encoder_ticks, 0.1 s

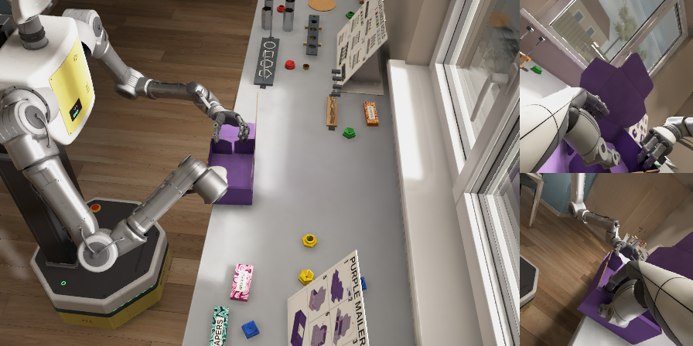R joints 30 34 -22 111 82 -86 -42, 552 -121 844, -1 15 -99, -7 99 15, 4, tips 17 41 133, 25 61 134, 6 61 135, -11 46 61. L joints 3 25 -13 114 92 -31 16, 564 98 878, 5 -99 -9, -97 -3 -24, 70, tips 12 -10 135, 25 -96 135, 6 -96 135, -11 -97 131. Torso joints 691. Base. Camera 784 -1111 2056, -6 67 -74, 99 11 2
2395,2432,1794,3307,2984,1070,1567,4,17,41,133,25,61,134,6,61,135,-11,46,61,2081,2336,1899,3346,3094,1699,2232,70,12,-10,135,25,-96,135,6,-96,135,-11,-97,131,691,0,0,2048

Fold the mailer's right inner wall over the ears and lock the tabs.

2365,2422,1842,3278,3047,1092,1509,0,20,71,118,23,48,129,5,44,125,-11,47,60,2080,2331,1903,3338,3110,1695,2209,74,11,-5,134,25,-96,135,6,-97,135,-11,-97,132,691,0,0,2048
